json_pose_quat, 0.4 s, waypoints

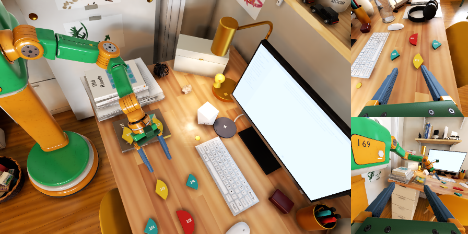R 314 -58 200, -33 94 -11, 94 33 1, 80. L 458 437 81, 69 19 -70, 23 -97 -3, 64. Camera 676 301 812, -42 31 -85, 41 90 12
{"right": {"position": [0.314, -0.058, 0.200], "rotation": [0.542, -0.426, -0.610, -0.390], "gripper": 0.080}, "left": {"position": [0.458, 0.437, 0.081], "rotation": [0.059, -0.917, -0.100, -0.381], "gripper": 0.064}}

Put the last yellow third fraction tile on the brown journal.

{"right": {"rotation": [0.542, -0.426, -0.610, -0.391]}, "left": {"position": [0.509, 0.416, 0.053], "rotation": [0.066, -0.913, -0.117, -0.386]}}
